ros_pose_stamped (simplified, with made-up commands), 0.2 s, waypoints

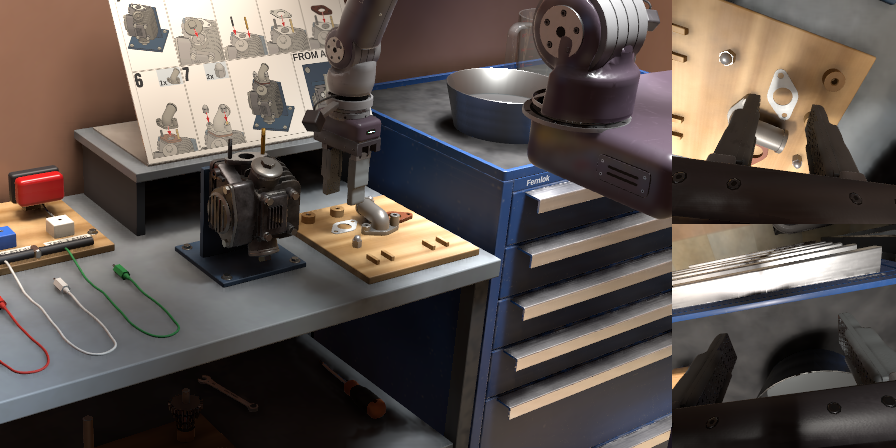R 314 -155 222, 0 0 -100, 0 100 0, 94. L 453 230 74, 0 0 -100, 99 12 0, 43. Base. Camera -792 1210 703, 72 -56 -40, -59 -80 6
right_pose: {position: {x: 0.3142, y: -0.1552, z: 0.2222}, orientation: {x: 0.000, y: -1.000, z: 0.000, w: 0.001}}
right_gripper: {position: 0.0940}
left_pose: {position: {x: 0.4531, y: 0.2305, z: 0.0742}, orientation: {x: -0.663, y: -0.748, z: 0.001, w: 0.001}}
left_gripper: {position: 0.0433}
base: {forward: 0.0000, left: 0.0000, turn_left: 0.000}

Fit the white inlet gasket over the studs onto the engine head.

right_pose: {position: {x: 0.3140, y: -0.1551, z: 0.2223}, orientation: {x: 0.000, y: -1.000, z: 0.000, w: 0.001}}
left_pose: {position: {x: 0.4537, y: 0.2265, z: 0.0693}, orientation: {x: -0.764, y: -0.645, z: 0.005, w: 0.002}}
left_gripper: {position: 0.0493}
base: {forward: 0.0001, left: 0.0000, turn_left: 0.000}
